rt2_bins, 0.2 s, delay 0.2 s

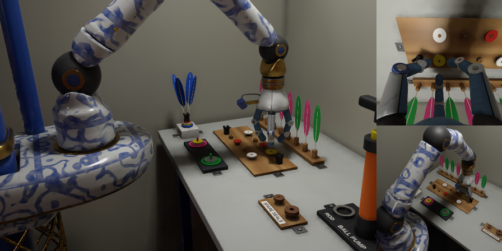R 547 -81 59, -1 0 -100, 60 80 -1, 38, tips 0 -27 146, 23 14 146, -23 13 147. Base. Camera -19 -911 475, 34 88 -35, 92 -38 -6

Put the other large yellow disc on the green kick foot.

0 128 128 118 128 128 128 187 128 128 128 128 128 128 128 128 128 128 128 128
